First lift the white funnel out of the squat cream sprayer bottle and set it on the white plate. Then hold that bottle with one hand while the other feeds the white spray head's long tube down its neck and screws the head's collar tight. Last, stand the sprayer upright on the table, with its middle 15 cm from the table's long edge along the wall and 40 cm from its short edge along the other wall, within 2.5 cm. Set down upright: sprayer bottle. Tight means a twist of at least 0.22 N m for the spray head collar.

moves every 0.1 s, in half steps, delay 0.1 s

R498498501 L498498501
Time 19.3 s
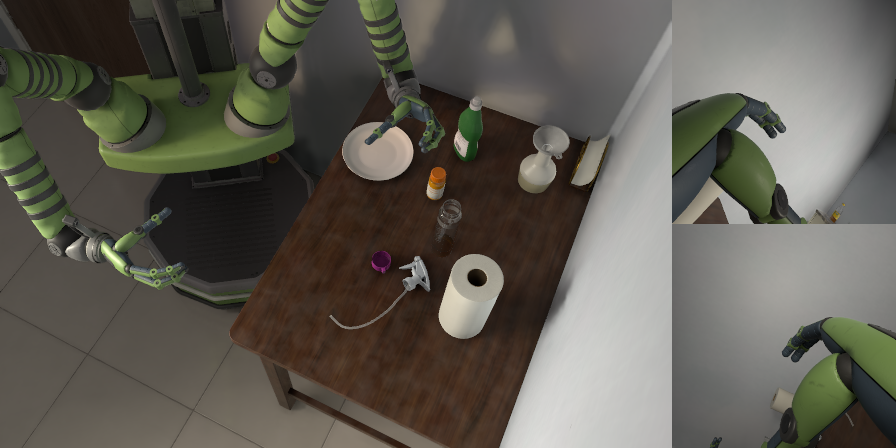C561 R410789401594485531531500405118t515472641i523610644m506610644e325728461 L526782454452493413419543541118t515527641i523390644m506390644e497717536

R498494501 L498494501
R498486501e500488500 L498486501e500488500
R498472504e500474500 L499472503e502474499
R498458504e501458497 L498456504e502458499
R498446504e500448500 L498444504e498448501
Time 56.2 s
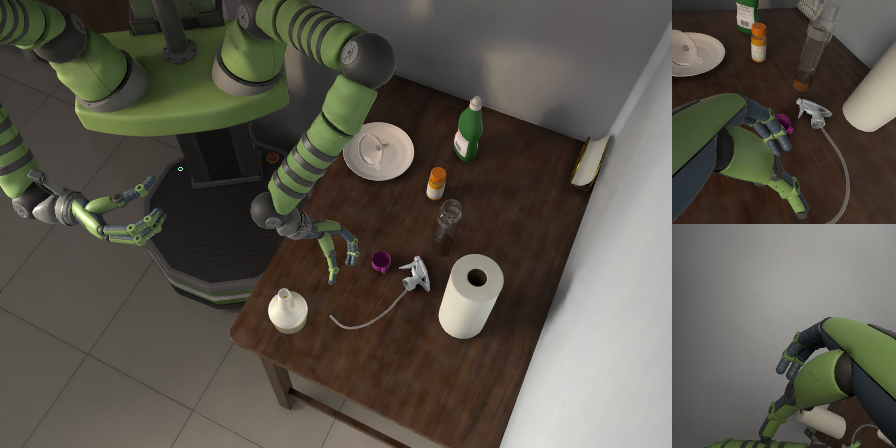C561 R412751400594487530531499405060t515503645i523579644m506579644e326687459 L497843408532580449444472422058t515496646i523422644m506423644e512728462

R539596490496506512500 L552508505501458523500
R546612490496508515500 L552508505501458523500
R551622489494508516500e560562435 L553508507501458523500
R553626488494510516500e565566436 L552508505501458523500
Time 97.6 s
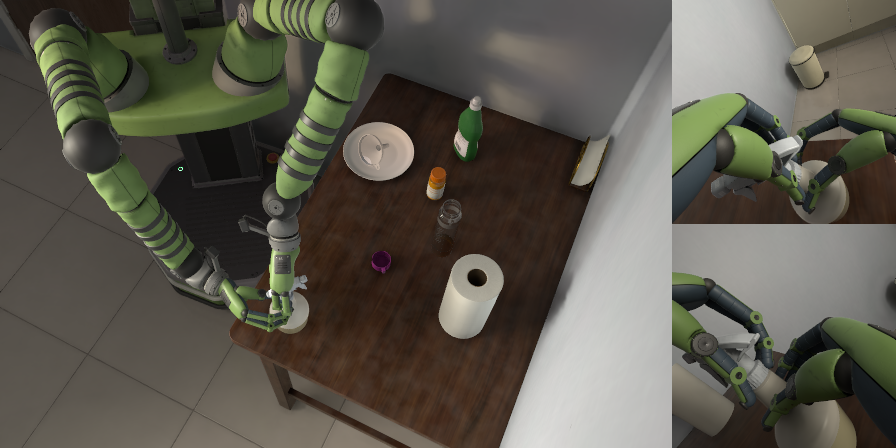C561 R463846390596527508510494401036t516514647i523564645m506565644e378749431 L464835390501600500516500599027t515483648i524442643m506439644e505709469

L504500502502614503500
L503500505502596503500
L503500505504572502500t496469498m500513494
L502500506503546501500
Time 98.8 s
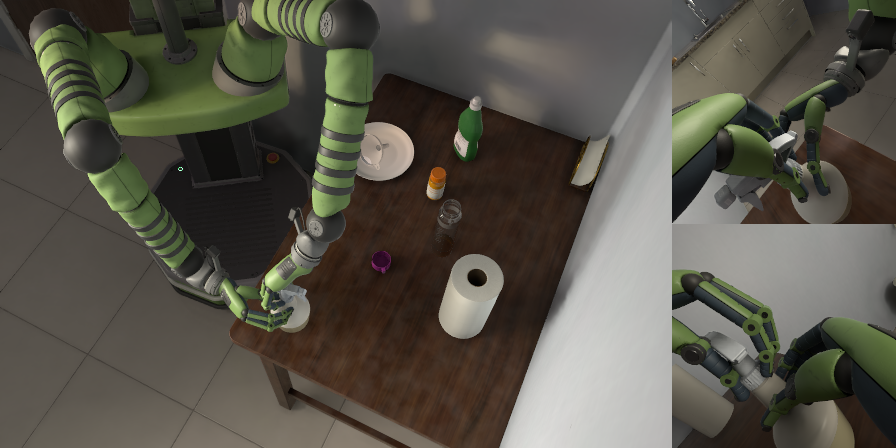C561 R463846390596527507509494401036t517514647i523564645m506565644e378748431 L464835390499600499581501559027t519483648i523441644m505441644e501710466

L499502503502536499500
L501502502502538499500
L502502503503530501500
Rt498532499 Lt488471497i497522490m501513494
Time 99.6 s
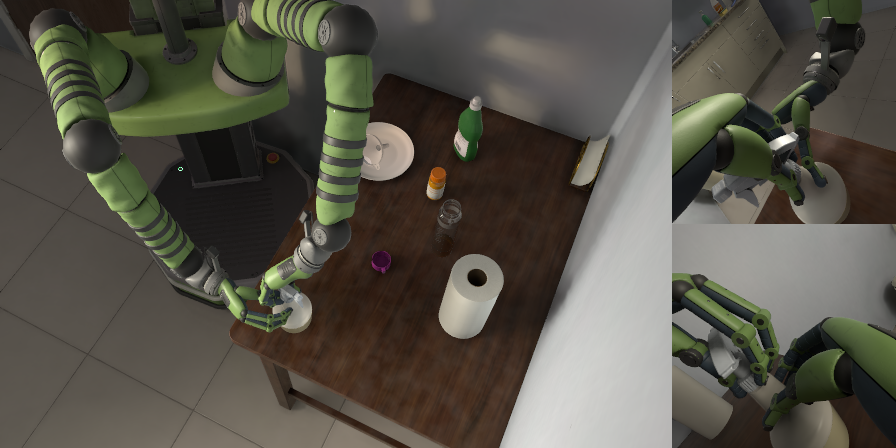C561 R462846389596527507509494401033t516515647i523563644m506563643e378748431 L465835390499600499592501540027t514484647i524443643m505440644e501713464

hold
hold
hold
L497504499503504498500t496484500i497511496m501508497
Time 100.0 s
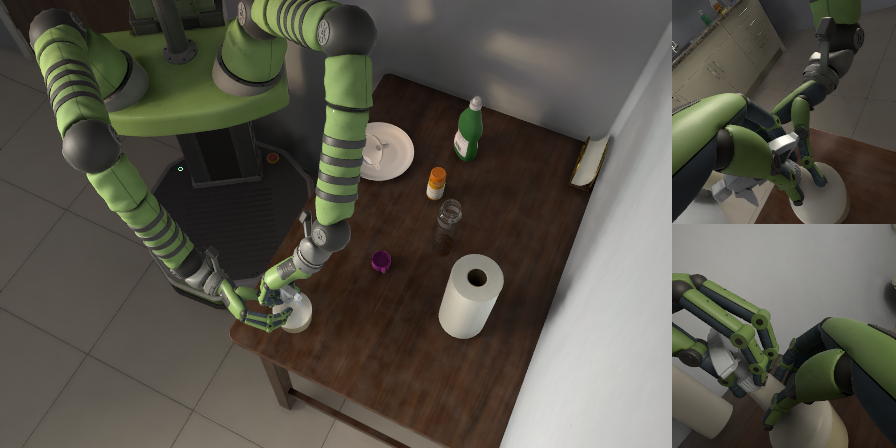C561 R462846389596527507509495401033t516515647i524563644m506563643e378748431 L465835390499600499592501540027t514484647i524443643m505440644e500712463

L496504498505506497500t500499500i500501500m500501500
Lt500501500i500499500m500499500
Lt499501500i501499500m500498500
L494500499502494499500t497500500i500498499m500497500
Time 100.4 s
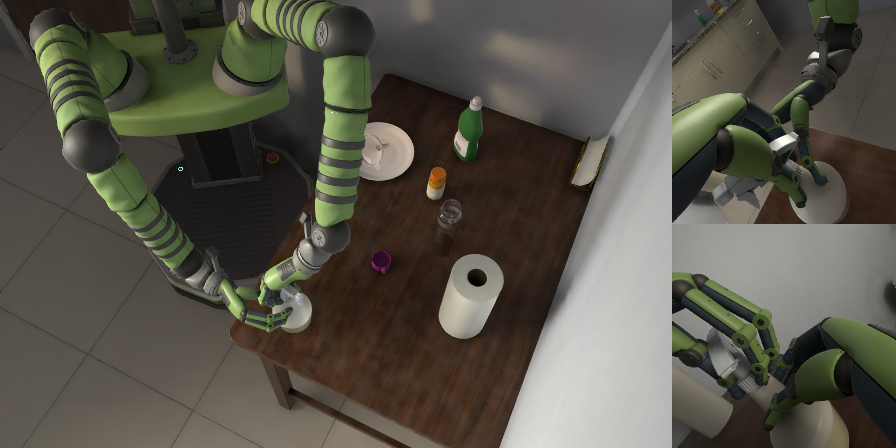C561 R462846389596527508509495401033t516515647i524563644m506563643e378748431 L465835390500600500592500538033t517488647i525441644m505439644e499713463

L496496498502480499500t497500500i500498500m500497500
L496484498500462500500t497506499i500489500m500489500
L496468498500446500500t498513497i499483500m500486499
L497442499500438500500t498514497m501488499
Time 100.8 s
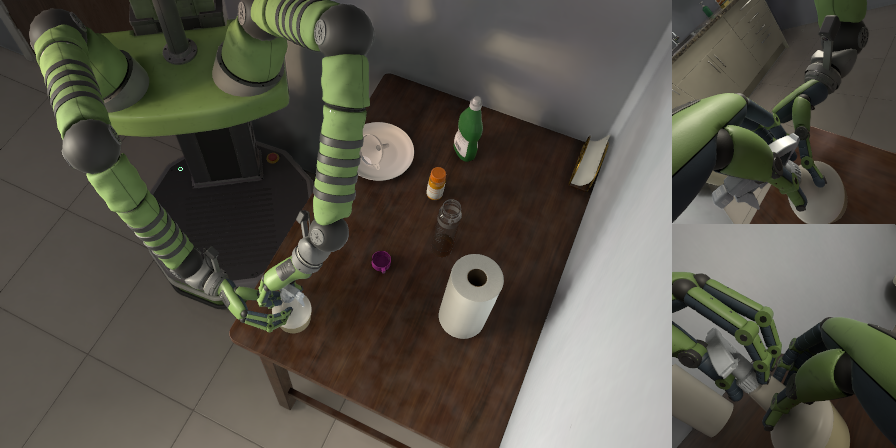C561 R462846389596527508510495401033t515515647i524563644m506563643e378748431 L464834390500600501587499549045t515492647i525434644m505431645e499710465

L497422502500438500500t499511497i499492500
L497408502500444500500t500506499
L497406502500452500500t501498500e445422547
L498420501500464500500t501494501e446436537
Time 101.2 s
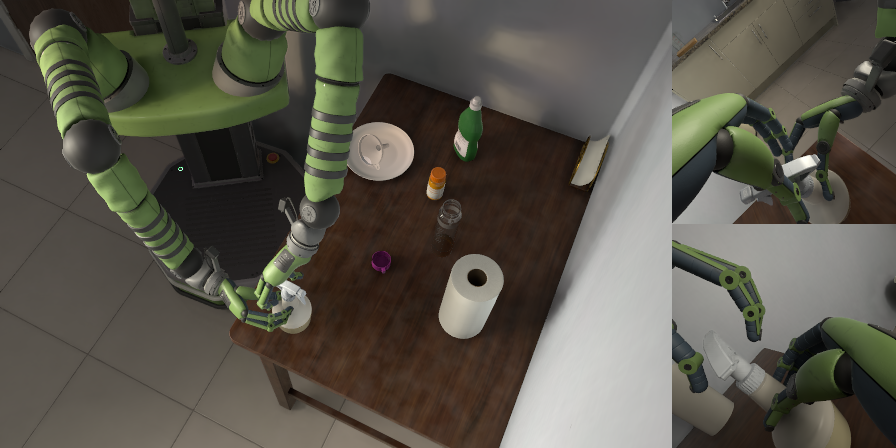C561 R463847390596527509510495401033t514515647i524563644m506563643e378748431 L464822390500600501565500576067t514504644i524423644m506422644e494697473

L497442502500474500500t501492501e457454525
L498468501e477476513
Le488490503
hold
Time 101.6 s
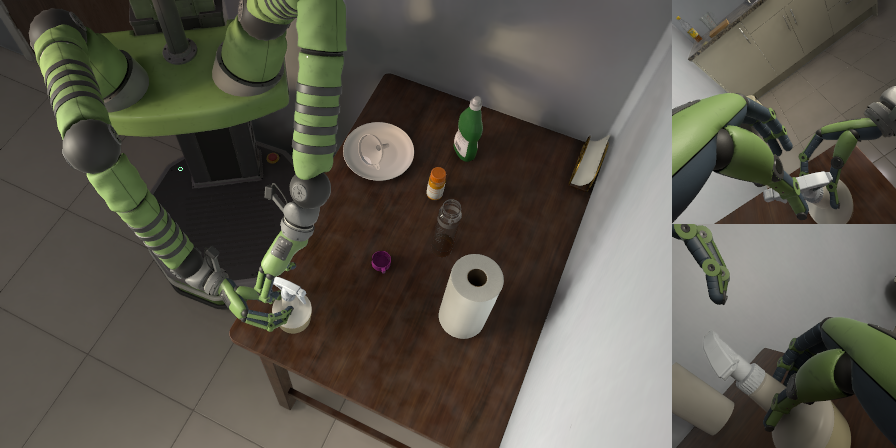C561 R463846390596527509510495401033t514515647i524563644m506563643e378748431 L464813390499600501553500585058t515495646i524423644m506422644e489691477

Lt500501500
hold
L499498503
Rt501515501i498488496m500495498 L499498503500498500500t500501500i500499500
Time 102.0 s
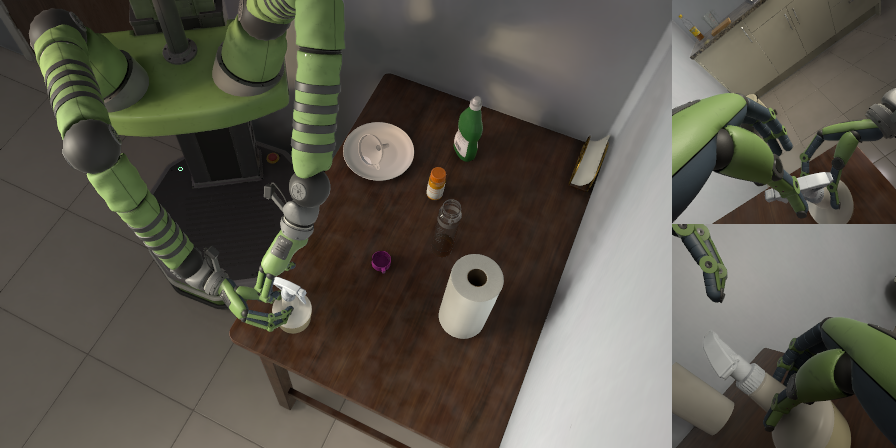C561 R463847390596527509510495401033t514515647i524563644m506563643e378748431 L464813390499600501553500585058t515496646i524423644m506422644e489691477

Rt501500500i500499500m500499500 L499498503500494500500t500501500
Rt500499500i500501500m500501500 L501498504500488500500
Rt499499500i500502500m500502500 L502496503501482502500
Rt499499500m500502500 L505496504502474503500
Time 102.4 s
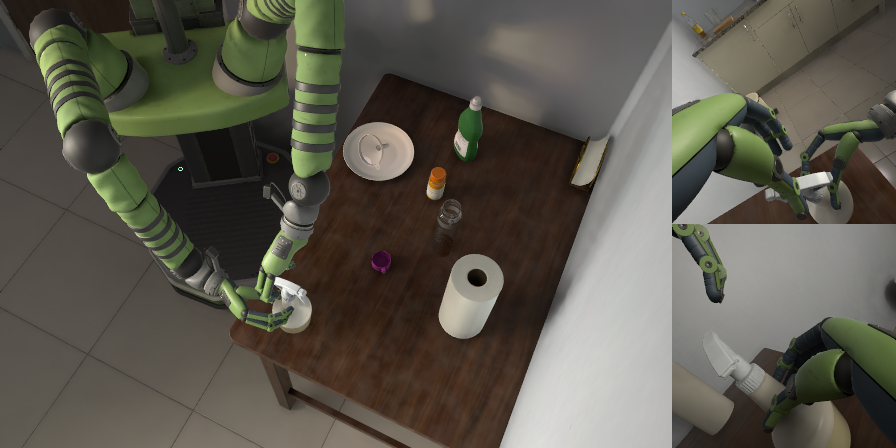C561 R463847390596527509510495401038t515512646i524565645m507565644e378749431 L464813390499600501549500587060t515497646i524422644m506422644e488690478

Rt499498500i500502500m500503500 L506496505502464506500
Rt500491499i499511499m500509500 L507494507502458506500
Rt500488498i499514499m500512500 L510494508500454507500
R497496502t500492499i499510499 L512494507500452507500
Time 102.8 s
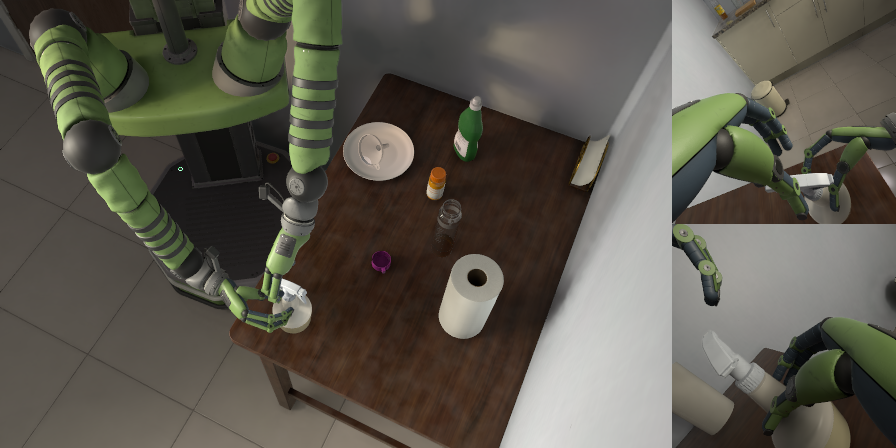C561 R463847390596527509510495401050t515507646i524572644m507571644e378749431 L466812390495600502531500595060t515497646i524422644m506422644e487688479

R491496501t500498500 L512494507500452507500
R483494500 L510494508502452506500
R470490499m499500500 L509494506502452506500
R456484496 L507494507500452507500
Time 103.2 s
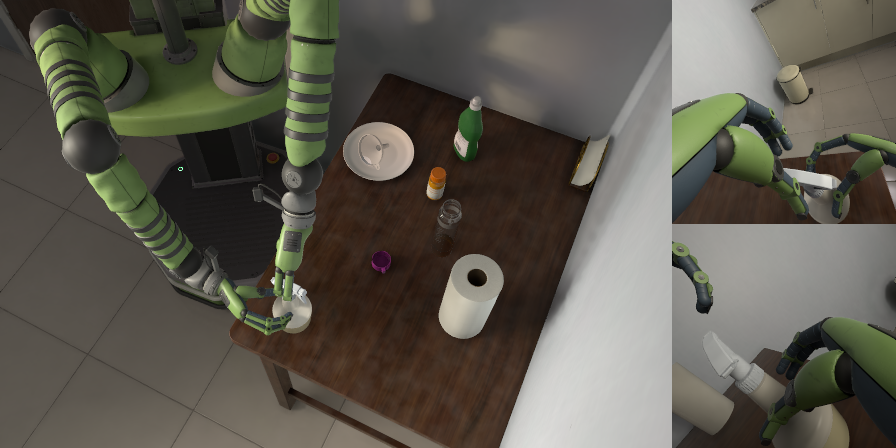C561 R461846390596527509510494401061t515502645i523579644m507578644e376748431 L468811391491600500503500600060t515497646i524422644m506422644e485686481

R442478496 L507496510498452508500
R428470494e460468491 L507496514496452508500
R415464496e454458493 L507498517496452508500
R406458494e447454493 L505498518494452509500
